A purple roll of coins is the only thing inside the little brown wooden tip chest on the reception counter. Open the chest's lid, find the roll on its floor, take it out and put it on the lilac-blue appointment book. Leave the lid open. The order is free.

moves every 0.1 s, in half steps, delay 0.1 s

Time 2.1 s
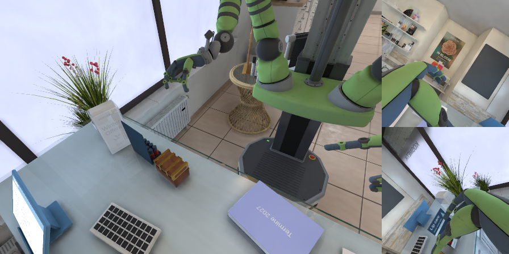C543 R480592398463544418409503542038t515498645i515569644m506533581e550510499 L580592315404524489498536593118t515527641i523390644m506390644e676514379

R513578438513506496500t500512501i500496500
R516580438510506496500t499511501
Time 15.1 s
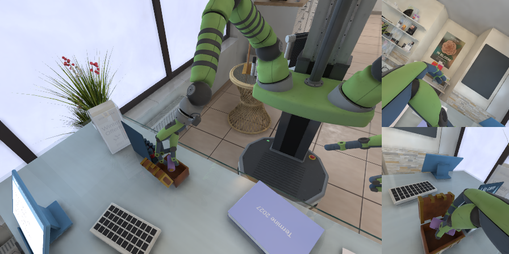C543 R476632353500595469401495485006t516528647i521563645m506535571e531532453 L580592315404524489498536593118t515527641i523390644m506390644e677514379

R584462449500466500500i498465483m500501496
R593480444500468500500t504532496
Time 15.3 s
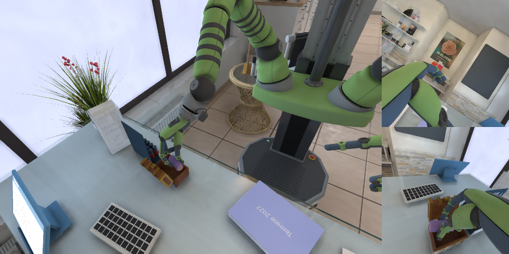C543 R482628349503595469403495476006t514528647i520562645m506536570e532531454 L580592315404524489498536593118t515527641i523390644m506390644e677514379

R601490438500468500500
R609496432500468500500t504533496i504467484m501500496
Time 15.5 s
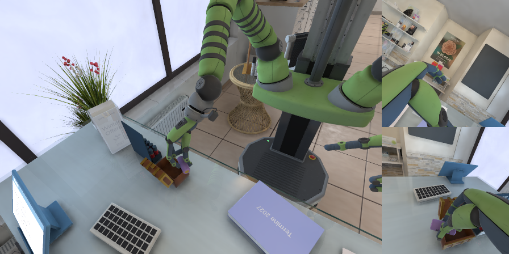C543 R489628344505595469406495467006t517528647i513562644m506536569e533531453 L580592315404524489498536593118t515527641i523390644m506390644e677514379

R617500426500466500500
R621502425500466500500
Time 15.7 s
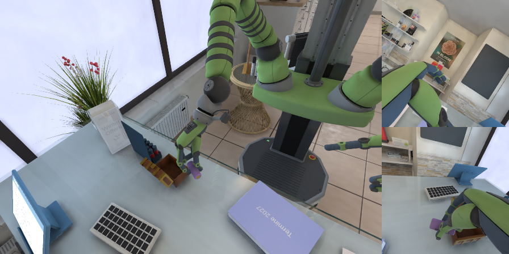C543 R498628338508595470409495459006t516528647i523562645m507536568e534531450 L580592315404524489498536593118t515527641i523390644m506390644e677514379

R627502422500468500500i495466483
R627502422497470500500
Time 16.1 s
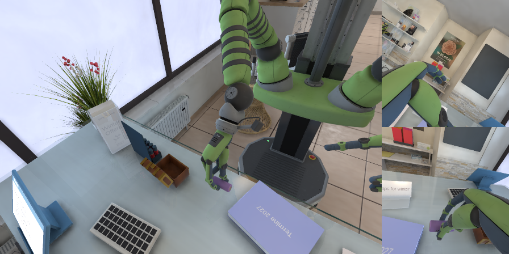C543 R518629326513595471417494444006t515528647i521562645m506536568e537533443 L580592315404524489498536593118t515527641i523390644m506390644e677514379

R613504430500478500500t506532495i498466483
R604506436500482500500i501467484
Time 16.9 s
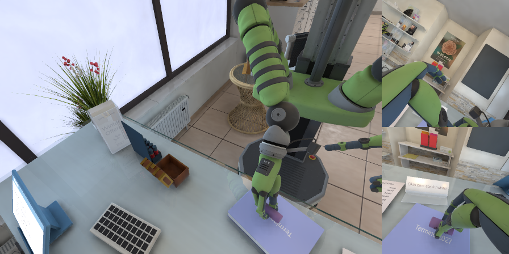C543 R546635309517595474426495433006t520528647i515563644m507536567e546541428 L580592315404524489498536593118t515527641i523390644m506390644e677514379

R509502497
hold
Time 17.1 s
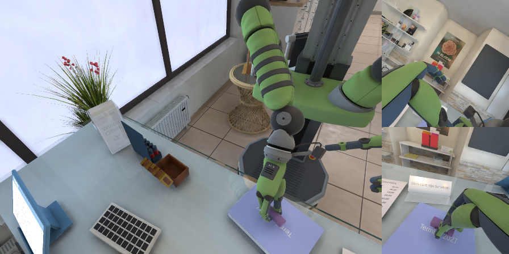C543 R547636308517595473426494433005t520529647i512563644m507536566e547542427 L580592315404524489498536593118t515527641i523390644m506390644e677514379

R501498501500500500500t497530495i506466484
hold
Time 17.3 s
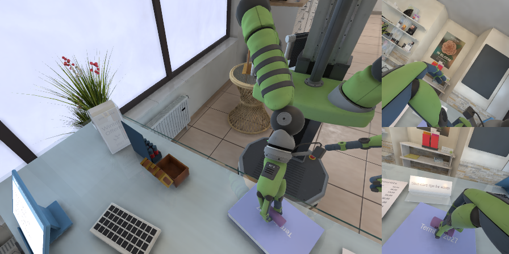C543 R547636308517595473426494433006t520529647i515563644m507536566e547541427 L580592315404524489498536593118t515527641i523390644m506390644e677514379

hold
hold
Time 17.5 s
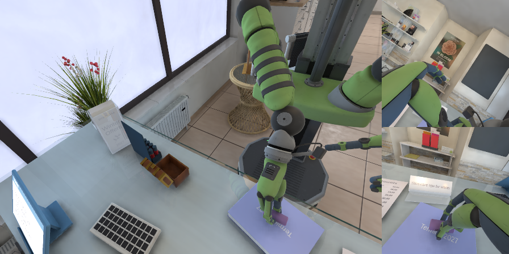C543 R547636308517595473426494433006t515528646i522562645m507536566e547542427 L580592315404524489498536593118t515527641i523390644m506390644e677514379

R500504503
R500512503t504532496i496466482
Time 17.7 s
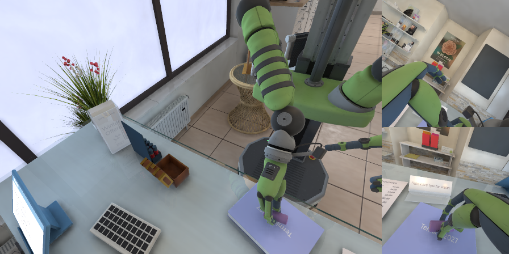C543 R547636308517595473426494433006t514528646i523562645m506537566e547542427 L580592315404524489498536593118t515527641i523390644m506390644e677514379

R500520503
R500522503t506532496i497465482
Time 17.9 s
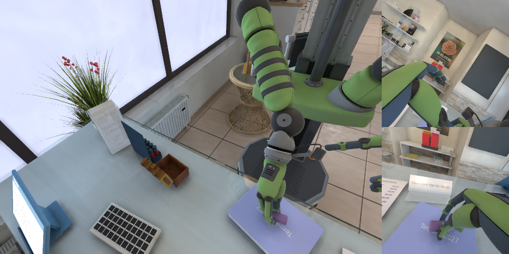C543 R547638308517595474426494433006t515528646i522562645m506537566e547542426 L580592315404524489498536593118t515527641i523390644m506390644e677514379

R501522504
R500520503i499466484
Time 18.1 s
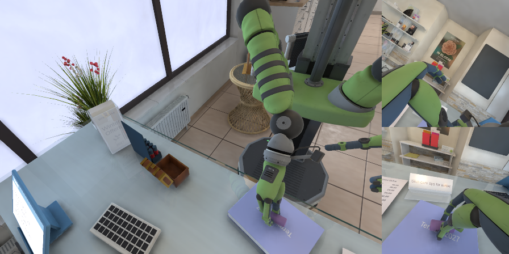C543 R547639308517595474426495433007t517527646i516562644m507536566e547543426 L580592315404524489498536593118t515527641i523390644m506390644e677514379

hold
R500506503
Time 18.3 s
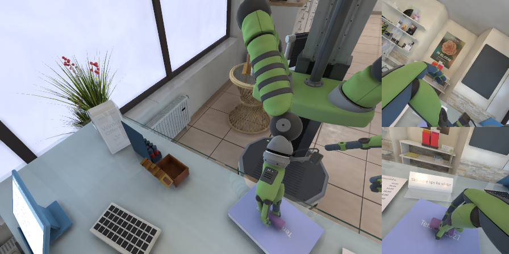C543 R547641308517595474426495433007t519527647i522562645m507536566e547544425 L580592315404524489498536593118t515527641i523390644m506390644e677514379

Rt501532496i498465482
hold
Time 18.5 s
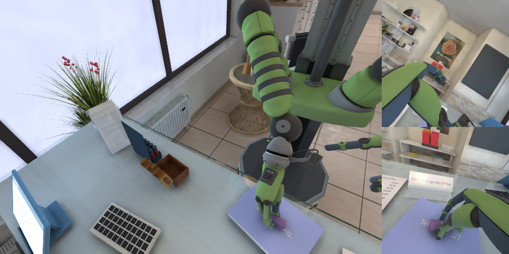C543 R547642308517595474426494433007t517528647i520563645m507536566e547544425 L580592315404524489498536593118t515527641i523390644m506390644e677514379

Rt503532496i499466483
hold
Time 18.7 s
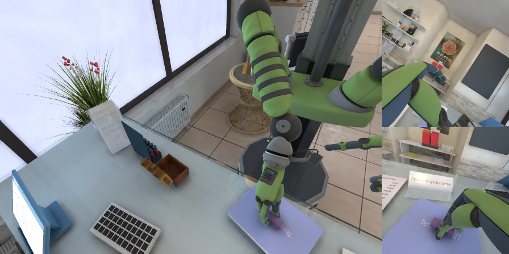C543 R547642308517595473426494433006t519528647i513562644m507536566e547544425 L580592315404524489498536593118t515527641i523390644m506390644e677514379

R501500501t500524498i505474489
Rt499508500i500491497
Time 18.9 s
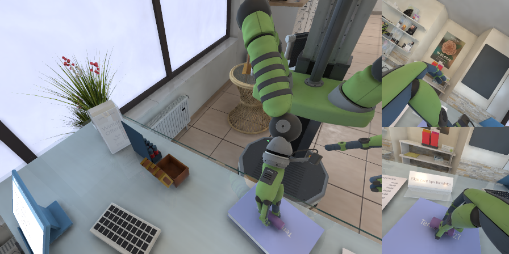C543 R547642308517595473426494433006t520528647i515562644m507536566e547544425 L580592315404524489498536593118t515527641i523390644m506390644e677514379

Rt499499500i498500500
Rt499499500i498501500
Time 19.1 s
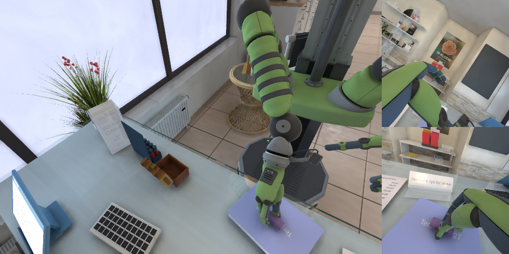C543 R547642308517595473426494433008t520526647i513563644m507536566e547544425 L580592315404524489498536593118t515527641i523390644m506390644e677514379

R500500503t499499500i499501500
Rt500498500i500502499
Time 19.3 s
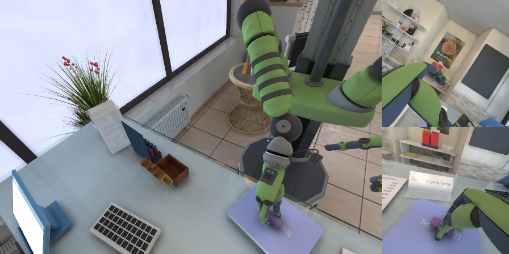C543 R547642308517595473426494433010t519525647i512565644m507536566e548544425 L580592315404524489498536593118t515527641i523390644m506390644e677514379

Rt499493500i500505499m500499502
Rt497487500i502508500m500497505
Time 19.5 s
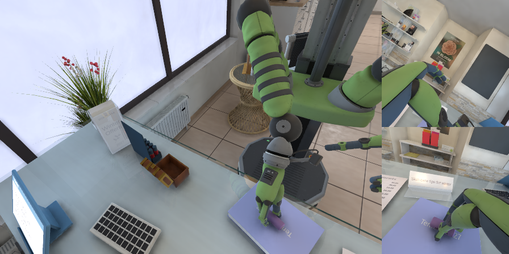C543 R547642308517595473426494433011t520524647i513566644m507536566e547544425 L580592315404524489498536593118t515527641i523390644m506390644e677514379

Rt495486499i502504500m500498509
Rt495489499i502499500m500499506
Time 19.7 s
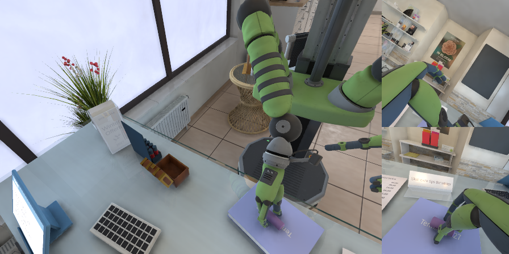C543 R547642308517595473426494433020t519517647i514571644m507534569e547544425 L580592315404524489498536593118t515527641i523390644m506390644e677514379

R500496503t495493499i501497500m500500504
R501484504t495496499m500500503
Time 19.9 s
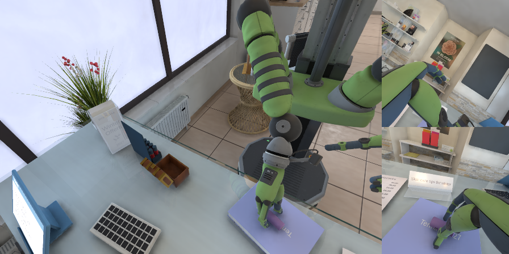C543 R547642308517595474426495433026t516510646i515569644m506533573e547544425 L580592315404524489498536593118t515527641i523390644m506390644e677514379

R501470504i500499500
R503456506t497501500m500500503
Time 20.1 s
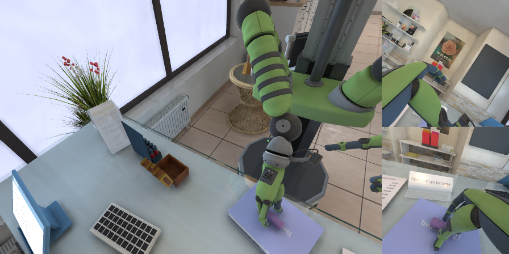C543 R547641308517595474426495433027t515509646i515569644m506533574e547544425 L580592315404524489498536593118t515527641i523390644m506390644e677514379

R501448507t499498500i500505500
R500446514496500501500t500493499i500510500
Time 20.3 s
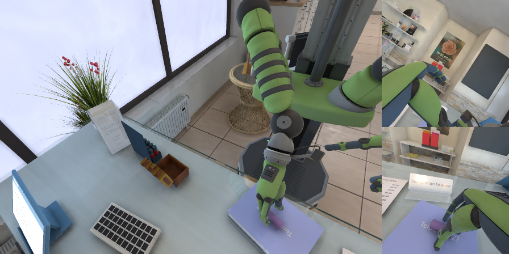C543 R547638308517595473426494433027t514509646i515569644m506533574e547542426 L580592315404524489498536593118t515527641i523390644m506390644e677514379

R499448520493502501500t500488498i500515500m501500503
R499446528484504501500t500489498i500512500m501500503
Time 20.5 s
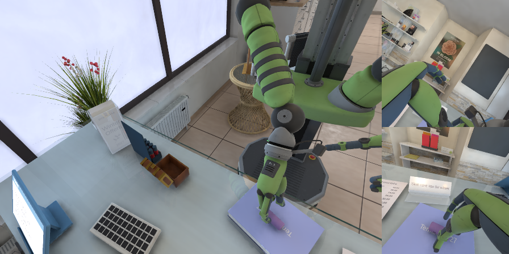C543 R547632309516595472426493433038t515503645i515579644m506533576e547539429 L580592315404524489498536593118t515527641i523390644m506390644e677514379

R499448540477504502500m500500503
R495448551469506505500m500500503
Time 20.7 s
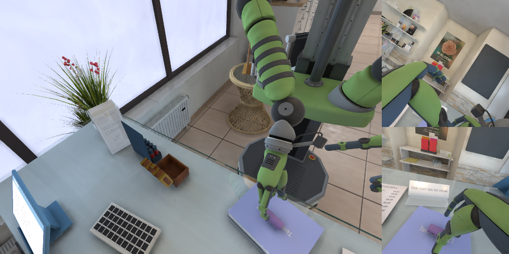C543 R547628312516593467425489435047t515497644i515585644m507533577e548535433 L580592315404524489498536593118t515527641i523390644m506390644e677514379

R495452559463508504500m500500503
R494454563460508504500m500500503
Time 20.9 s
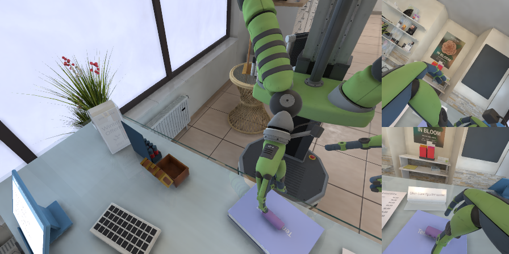C543 R546624315513590458424482438048t515496644i515585644m507533579e549530438 L580592315404524489498536593118t515527641i523390644m506390644e677514379

R495456565457508504500
R495456562456508503500
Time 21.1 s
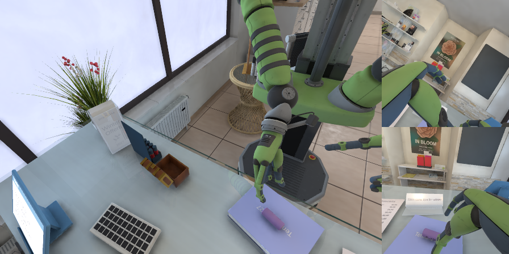C543 R546622319512586451423476441048t515496644i515586644m507533580e548529440 L580592315404524489498536593118t515527641i523390644m506390644e677514379

R498456559456508503500
R499458555459506503500
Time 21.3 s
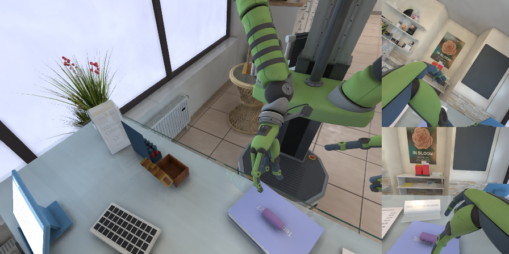C543 R545617324509578438422467447048t515496644i515586644m506533581e543526448 L580592315404524489498536593118t515527641i523390644m506390644e677514379

R500462550463506504500
R500472535474504502500
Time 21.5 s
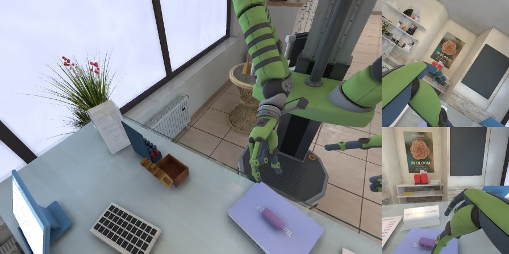C543 R544614328507571430421461452048t515496644i515586644m506533581e541526451 L580592315404524489498536593118t515527641i523390644m506390644e677514379

hold
hold
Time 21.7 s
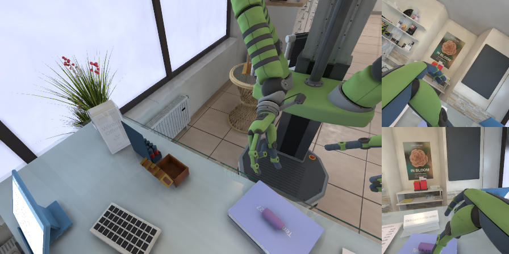C543 R544612329506568427421458455048t515496644i515586644m506533581e540526452 L580592315404524489498536593118t515527641i523390644m506390644e677514379

R500498503497500500500
R501498501
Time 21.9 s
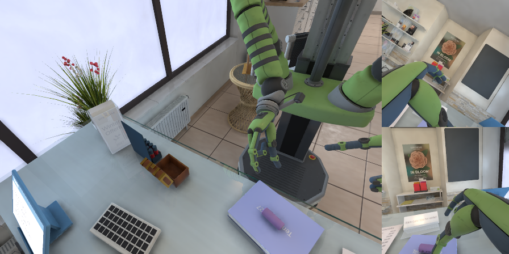C543 R544612330506567426421458456048t515496644i515586644m506533581e540526452 L580592315404524489498536593118t515527641i523390644m506390644e677514379

hold
hold
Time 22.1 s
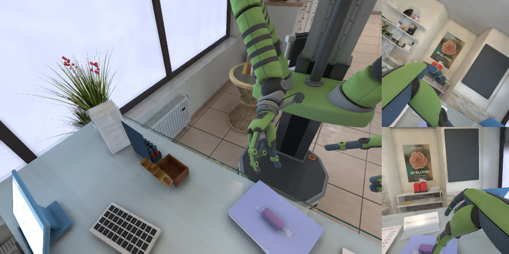C543 R544612329506567426421458456048t515496644i515586644m506533581e540526452 L580592315404524489498536593118t515527641i523390644m506390644e677514379

hold
hold
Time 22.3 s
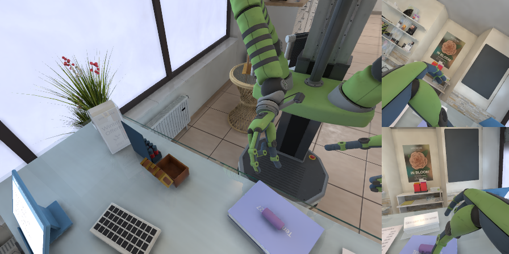C543 R544612329506567426421458456048t515496644i515586644m506533581e540526452 L580592315404524489498536593118t515527641i523390644m506390644e677514379

hold
hold
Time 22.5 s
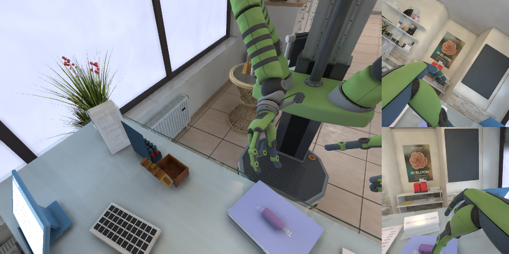C543 R544612329506567426421458456048t515496644i515586644m506533581e540526452 L580592315404524489498536593118t515527641i523390644m506390644e677514379

hold
hold
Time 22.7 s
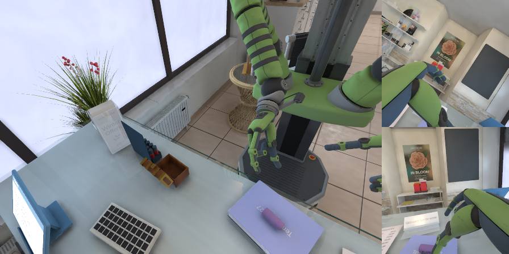C543 R544612329506567426421458456048t515496644i515586644m506533581e540526452 L580592315404524489498536593118t515527641i523390644m506390644e677514379

done
